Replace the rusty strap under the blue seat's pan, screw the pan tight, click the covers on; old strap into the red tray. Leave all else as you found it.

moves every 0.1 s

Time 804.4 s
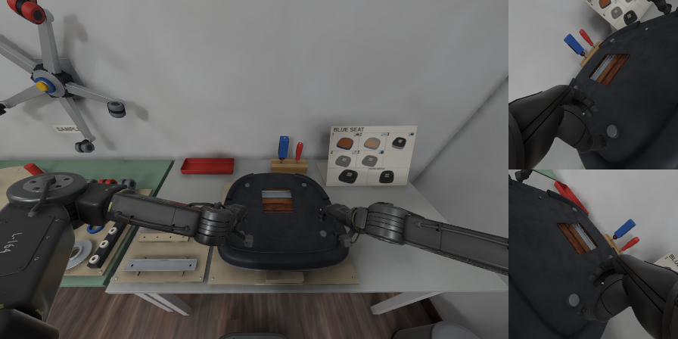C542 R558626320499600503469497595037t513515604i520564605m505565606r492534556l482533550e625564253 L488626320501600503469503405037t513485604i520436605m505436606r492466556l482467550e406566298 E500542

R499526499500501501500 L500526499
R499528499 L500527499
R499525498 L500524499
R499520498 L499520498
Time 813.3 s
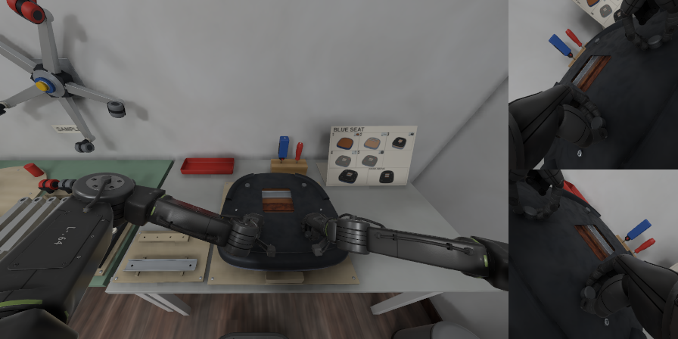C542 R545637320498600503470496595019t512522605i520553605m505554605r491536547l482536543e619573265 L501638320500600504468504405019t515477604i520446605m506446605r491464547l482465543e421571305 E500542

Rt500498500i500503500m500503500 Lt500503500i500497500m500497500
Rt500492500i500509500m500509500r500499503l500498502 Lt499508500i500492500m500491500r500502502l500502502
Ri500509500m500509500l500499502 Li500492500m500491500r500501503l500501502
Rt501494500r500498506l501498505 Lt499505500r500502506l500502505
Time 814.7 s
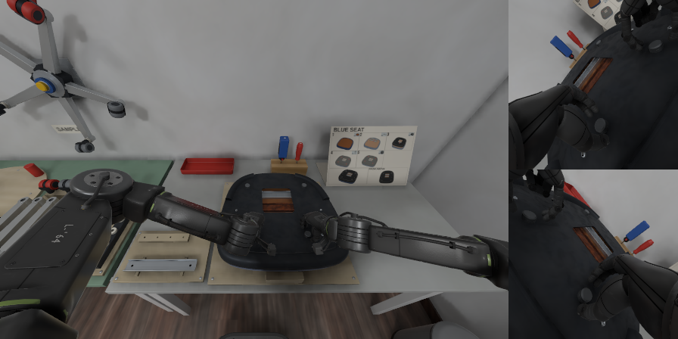C542 R545635320498600503470496595037t513514605i520564605m505564606r492534555l482532549e619572264 L502635320501600504468504405037t513486604i520436605m506436605r492466555l482467549e422569305 E500542

R504475523 L495475522e497471503
R506480539 L493480539l500501501e493475501
R508487551e490491522 L490486552e492485498
R508491557 L489491558e494495498
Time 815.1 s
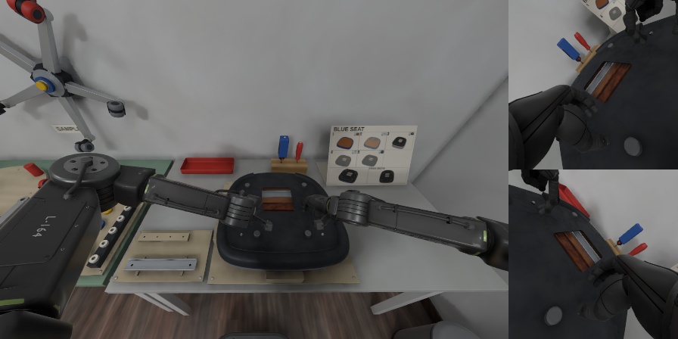C542 R547628334498600503470497595037t513514605i520564605m505564606r492534556l482532550e618569268 L499628334500600503468503405037t513486604i520436605m506436605r492466555l482467550e420560306 E500542

R509493560 L488493560e497497499
R510494561 L488495560e502498501
R510495561 L488495560e507496503
R510495561 L489495560
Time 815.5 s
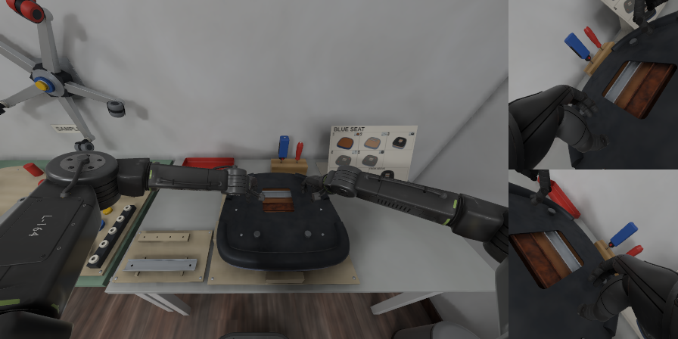C542 R551626355498600502470497595037t513514605i520564605m505564606r492534556l482532550e612567278 L496626355500600503468503405037t513486604i520436605m506436605r492466555l482468550e420559306 E500542

R510495560 L489494561
R509495555 L489495556
R507496546 L491495547
R505497532 L493497532
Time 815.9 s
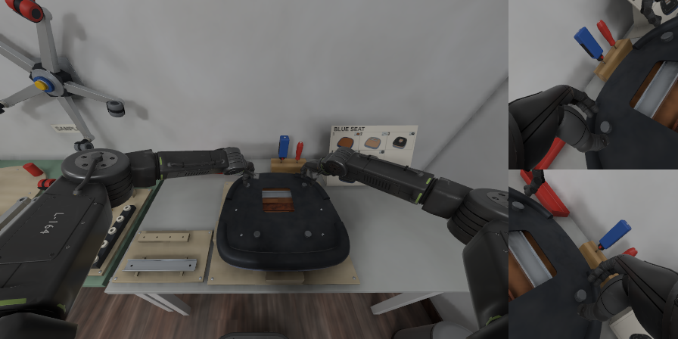C542 R554625373498600502470497595037t513514605i520564605m505564606r492534556l482532550e604567287 L493625373501600503468503405037t513486604i520436605m506436605r492466555l482468550e425559307 E500542

R503497517 L496498516
hold
hold
hold
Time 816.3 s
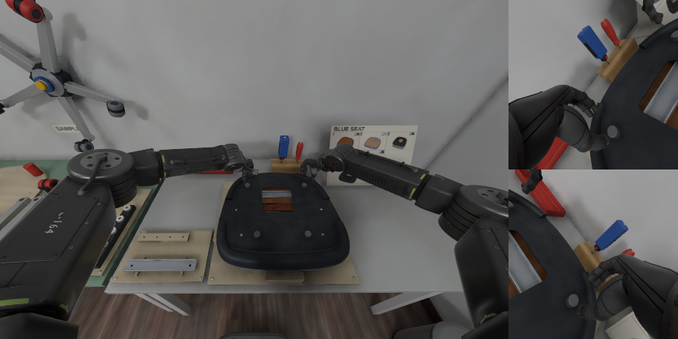C542 R555624376498600503470496595037t513514605i520564605m505564606r492534556l482532550e601567289 L492624376501600504468504405037t513486604i520436605m506436605r492466555l482468550e427559308 E500542

hold
hold
hold
R499500498
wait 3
R499509498 L499509499e505503501
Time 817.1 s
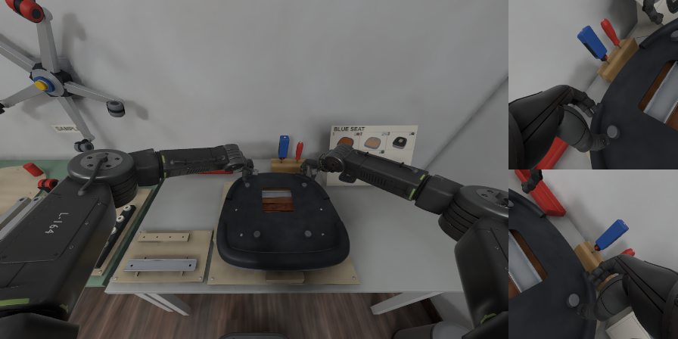C542 R555625376498600503470496595037t513514605i520564605m505564606r492534556l482532550e601567289 L493625376501600504468504405037t513486604i520436605m506436605r492466555l482468550e427559307 E500542

R499519498500499499500 L499519499
R498527498 L499526499500499499500
R499528499 L499527499
R498525499 L499524498
